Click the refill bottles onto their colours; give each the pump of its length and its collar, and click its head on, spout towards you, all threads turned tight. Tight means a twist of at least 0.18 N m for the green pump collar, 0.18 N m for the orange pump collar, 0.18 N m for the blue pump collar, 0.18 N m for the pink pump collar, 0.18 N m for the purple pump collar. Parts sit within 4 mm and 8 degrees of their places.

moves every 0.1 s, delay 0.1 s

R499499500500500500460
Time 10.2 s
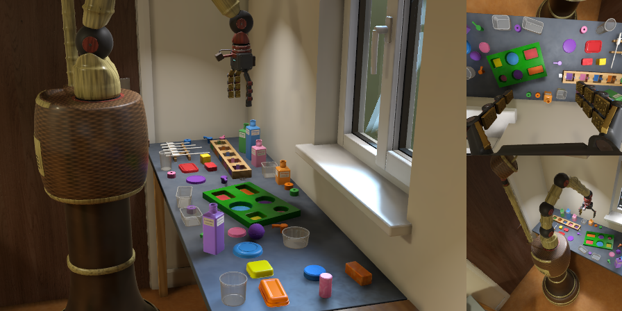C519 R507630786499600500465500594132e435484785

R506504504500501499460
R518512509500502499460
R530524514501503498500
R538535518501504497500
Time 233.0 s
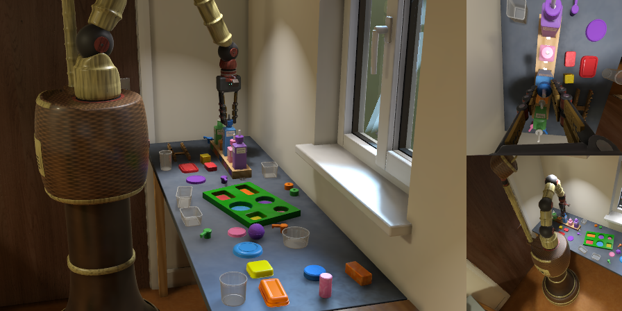C519 R495667867500600500405500470031e446511832

R499499499501556500500
R498499499501556500500
R498499499501556500500
R498499499501556500500
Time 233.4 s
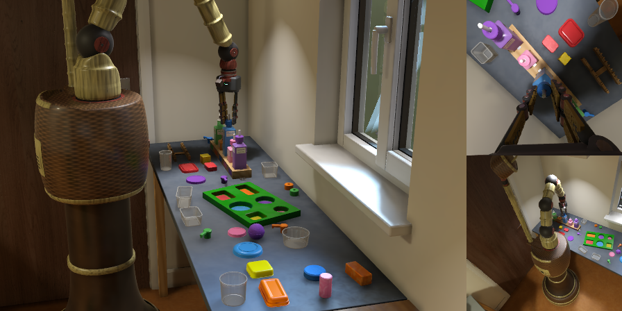C519 R495667867500600500414500550031e446511832

R498499499500556500500
R498499499500556500500
R498499499501556500500
R498499499501556500500
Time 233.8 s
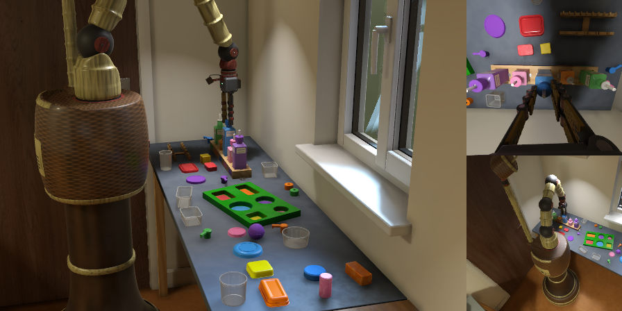C519 R495667867500600500479501598031e446511832

R498499499501556500500
R498499499501556500500
R498499499501554500500
R498499499501542500500
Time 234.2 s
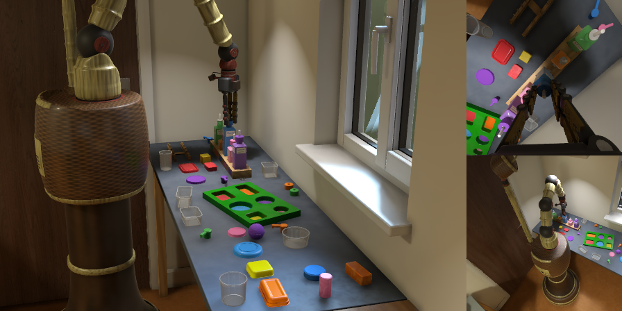C519 R495667867500600499557501582031e446511832

R498499500501529500500
R498499500501523500500
R499499500501522500500
R499499499501522500500
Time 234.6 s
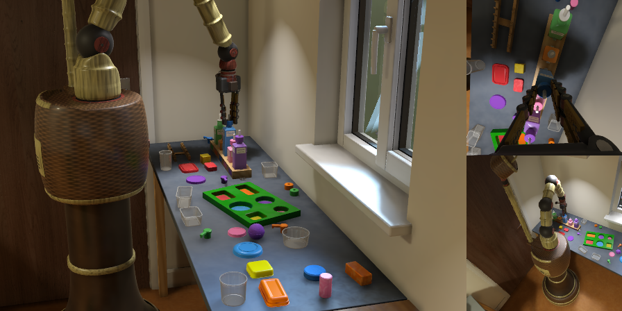C519 R494667867500600499586500550031e446511832

R499499498501522500500
R499499498500522500500
R499499498500523500500
R499499498500523500500
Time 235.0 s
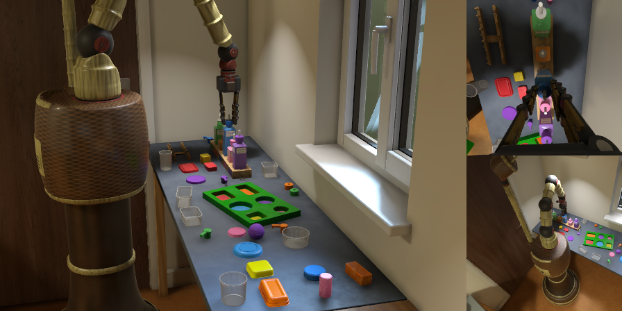C519 R494667867500600500598500522032e446511832

R499498499501521500500
R499498499501514500500
hold
R499498498500502500500
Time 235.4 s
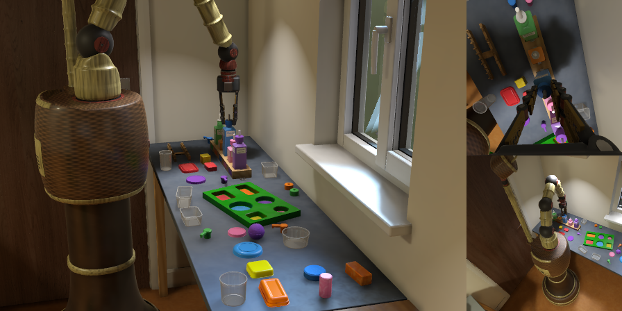C519 R494667867500600500600500499031e446511832

Re508502506
R499498498500501500504
hold
R499498498500501500513
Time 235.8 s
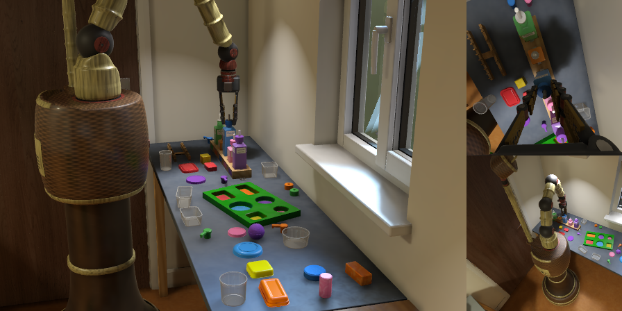C519 R494667867500600500600500498031e446510832

hold
hold
hold
hold
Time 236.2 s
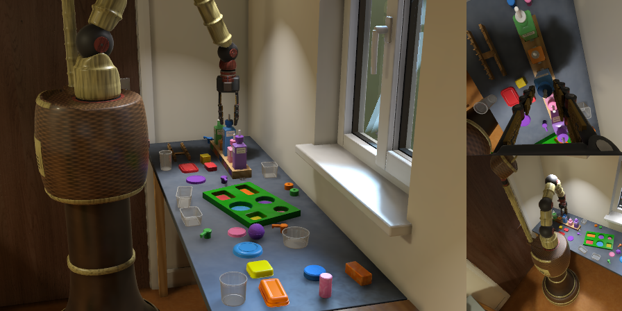C519 R494667866500600500600500498044e447510832

hold
hold
hold
R499483499
R501468496500498500503
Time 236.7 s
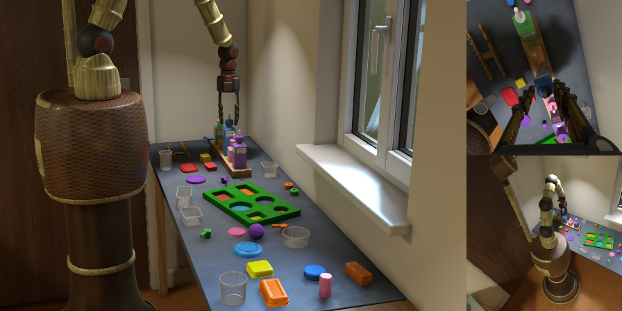C519 R494667867500600500600500497044e447510832

R510464484499488500500
R519473467498476500500
R530489455497464500500
R536503447496457499500
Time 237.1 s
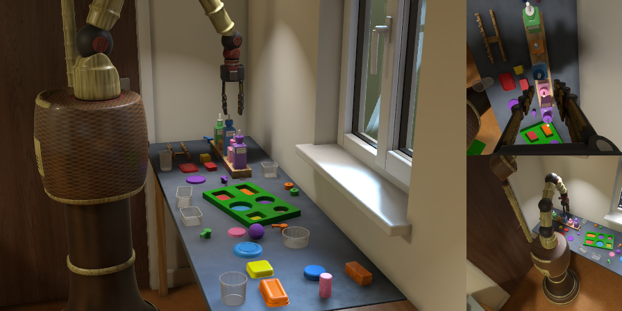C519 R500654858501600499598499522047e444503825

R537511443496454498500
R537511443496452497500
R535510443496452496500
R535510444497453496500
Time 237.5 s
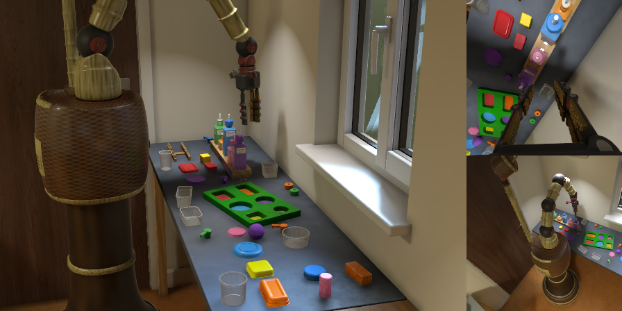C519 R517659835505600496562500579047e453506815

R534509447498456496500
R532510451499459496500
R530511455499461496500
R528514458499463496500
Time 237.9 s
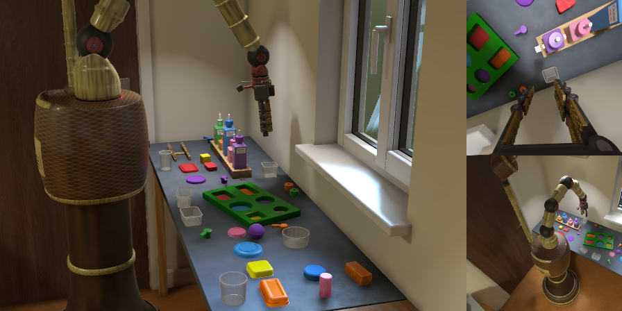C519 R532664814511599501503499600047e461510803

R526516461500464496500
R523521464500465496500
R521527467500465496500
R519534470501466497500
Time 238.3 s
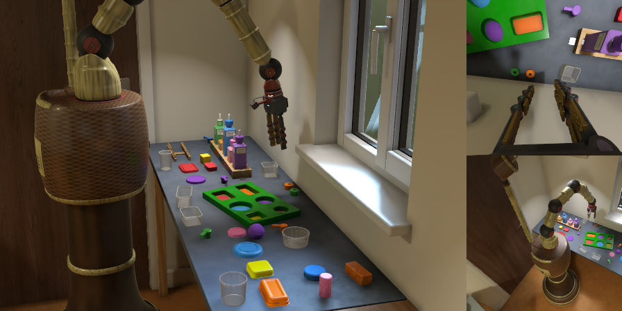C519 R543672798513599508452499588047e469519790

R516544474501471497500
R512551480501478498500
R505547489500489498500
R501533497
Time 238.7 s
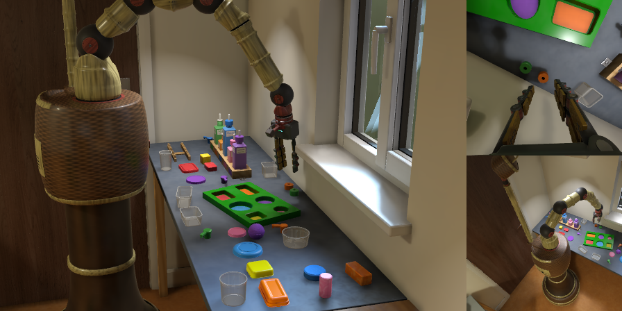C519 R551692788511598515423499564047e478537781

R498515501
hold
hold
hold
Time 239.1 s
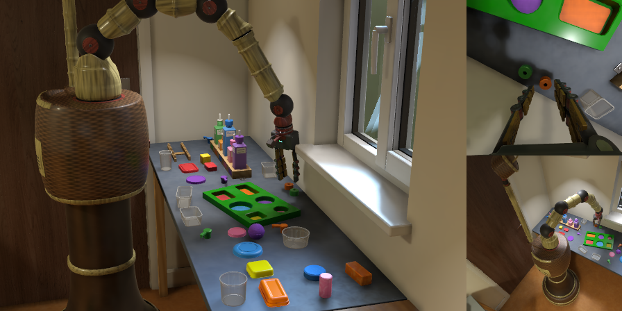C519 R551698788512598515423500563047e481545780

hold
hold
R499499502
hold
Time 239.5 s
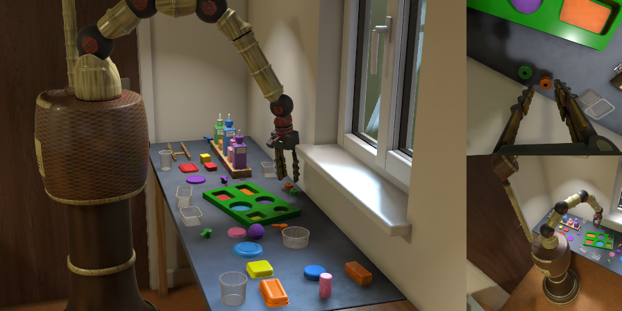C519 R551699787512598515423500563047e481545780

R499498502
hold
hold
R498506501500499500500
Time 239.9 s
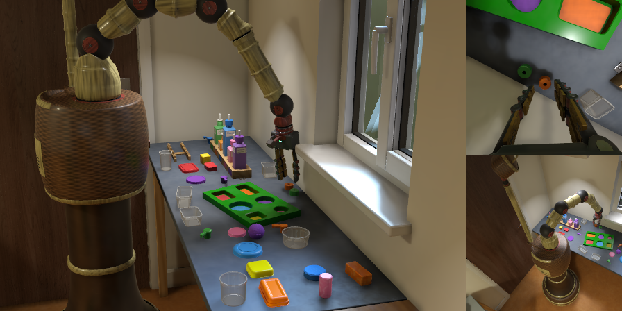C519 R551699788512598515423500563047e481545780

R497513502
R497517502
R499514501500500500479
R498508501
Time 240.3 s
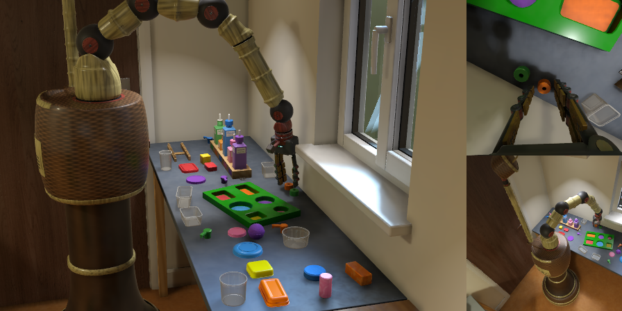C519 R551705789512598515422500563047e482549780

hold
hold
R498498500
hold
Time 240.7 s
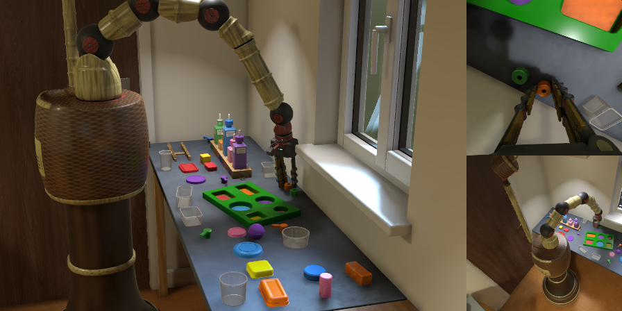C519 R550706789512598515422500563033e482551781

hold
hold
R499499501500500499492
hold
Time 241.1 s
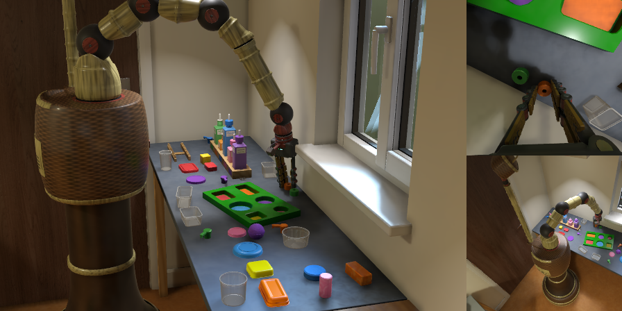C519 R551706789512598515422500563031e482552780

hold
hold
hold
hold
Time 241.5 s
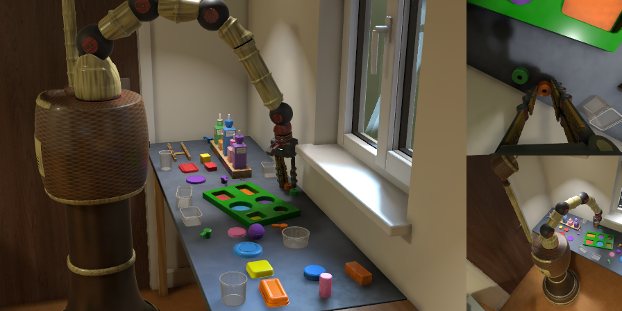C519 R551706789512598515422500563031e482551780

hold
R498481501
R497462503
R495444508
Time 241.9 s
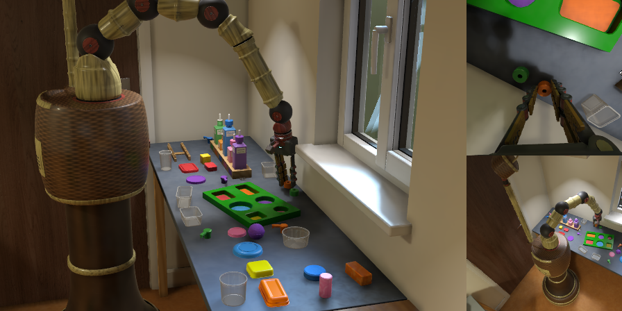C519 R551702789513598515422501563031e482550781

R489438515500499501500
R486437524500497501500
R481442532500495501500
R476450540500494501500
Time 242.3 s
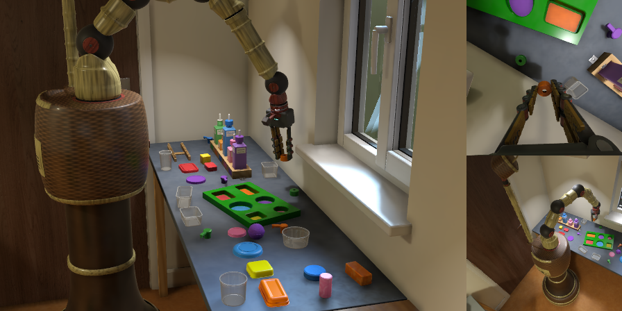C519 R546677796512598515421501561031e474529784

R473457546500493501500
R469464551500493501500
R467470554501493501500
R466476557501493501500
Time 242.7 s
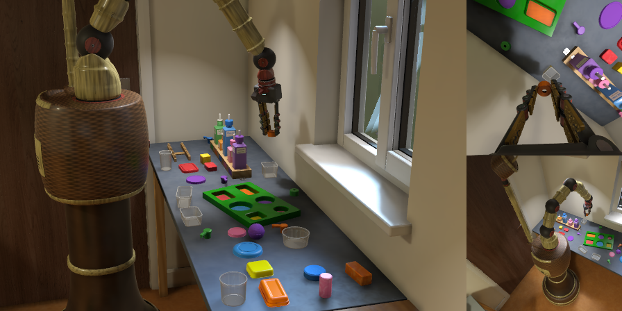C519 R534660815511598515415501553031e462512794

R465481558501493500500
R464485558501493500500
R464486558501493501500
R465487557501493501500
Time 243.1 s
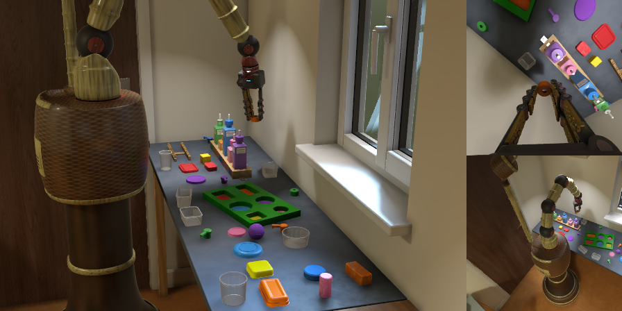C519 R519653839509598517411501545031e451503806

R465488558501494500500
R464491558501494500500
R464494557501493501500
R466505556501493501500
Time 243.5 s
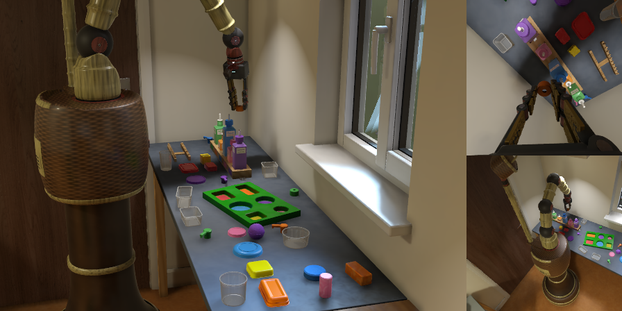C519 R503650863508598517407501537031e442499817

R468518553501494500500
R473535543501495500500
R480547531501496501500
R489546517
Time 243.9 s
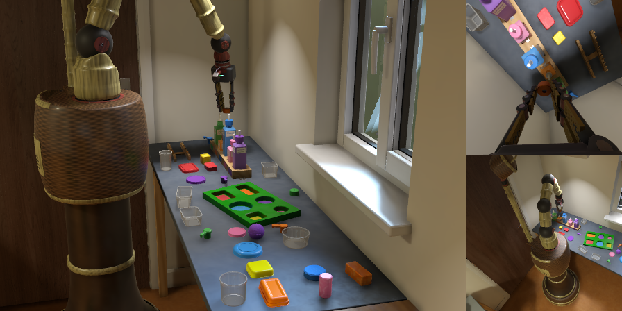C519 R491660883506598517404501529031e439504831

R495536505
R498519500
R499505498501500499500
hold
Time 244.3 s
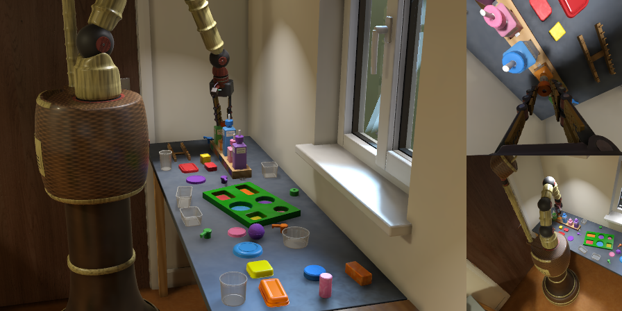C519 R489673887505598518404500528031e443515838

R499498499
hold
hold
R500499498
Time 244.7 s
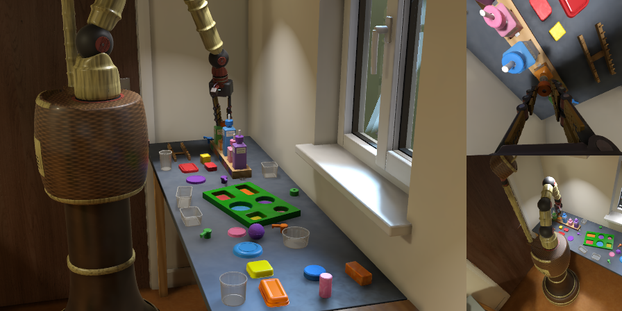C519 R489673887506598518404500528031e443516838

hold
R500498498
R500498498
hold
hold
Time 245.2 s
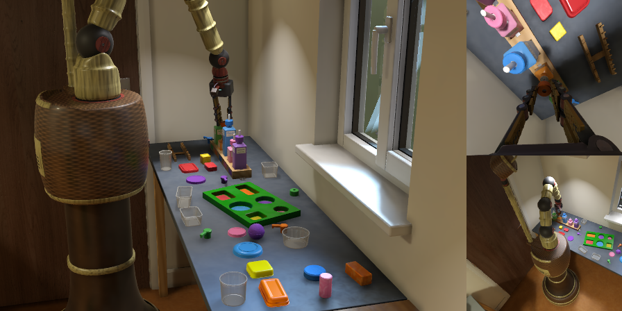C519 R489673886506598518404500528031e443516838

R499500499
R499502499
R499503499
R499504499
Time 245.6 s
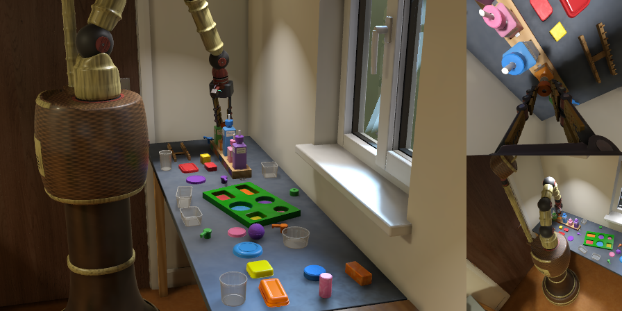C519 R489675886506598518404500528031e444516838

R499504498
R499504498
R499504499
R499504499
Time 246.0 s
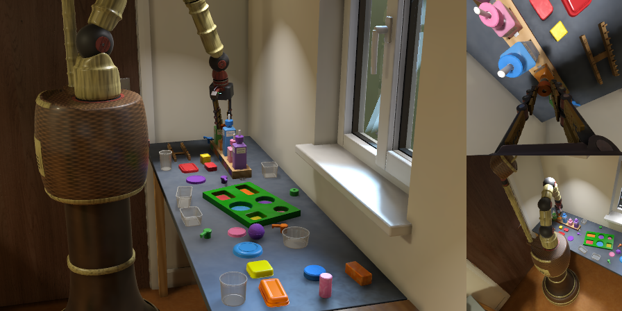C519 R489677886506598518404500528031e444518839

R499504498
R499504498
R499504498
R499504499
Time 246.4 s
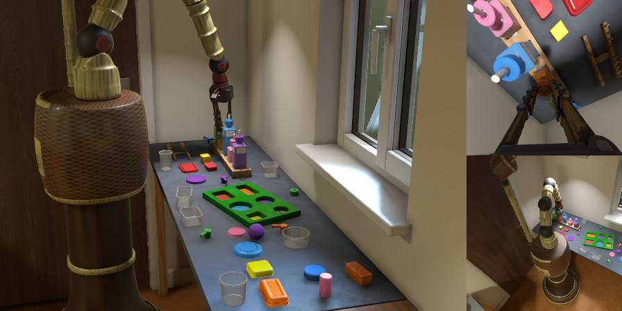C519 R489680886506598518404500528031e445520839

R500504499
R500504499
R500504499
R499504498
